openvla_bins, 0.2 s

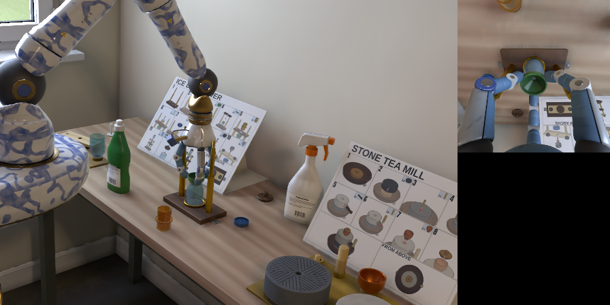R -86 60 1555, -9 93 36, -21 -37 90, 40, tips 0 -28 146, 24 14 146, -25 14 146. Base. Camera 1441, 8 -92 -37

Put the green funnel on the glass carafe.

128 128 128 128 128 128 46 128 124 130 131 130 130 124 131 130 128 128 128
